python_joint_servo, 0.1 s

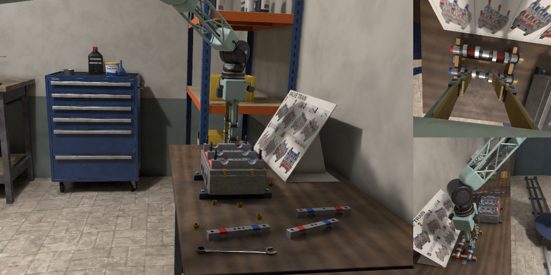R joints 51 72 51 0 57 38, 686 -819 79, 0 0 -100, -100 -1 0, 65. Torso joints 224. Base. Camera -716 -543 427, 96 -13 -23, -12 -99 3
arm.servo_j([0.894, 1.251, 0.892, -0.003, 1.001, 0.667])
arm.gripper.move(0.065)
torso.move(0.224)
base.move(0.000, 0.000, 0.000)

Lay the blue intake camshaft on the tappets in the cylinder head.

arm.servo_j([0.894, 1.242, 0.896, -0.003, 1.004, 0.668])
arm.gripper.move(0.056)
